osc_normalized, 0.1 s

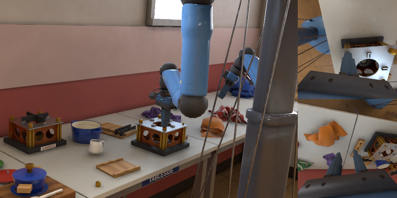R 417 -211 228, 32 28 -91, -67 74 0, 34. L 325 151 139, 0 0 -100, 99 12 0, 0. Base. Camera -1047 978 613, 86 -46 -23, -46 -89 7

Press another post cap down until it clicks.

[0.000, 0.000, 0.000, 0.000, 0.000, 0.000, 0.28, -0.004, 0.004, -0.008, 0.000, 0.000, 0.000, 1.00, 0.000, 0.000, 0.000]
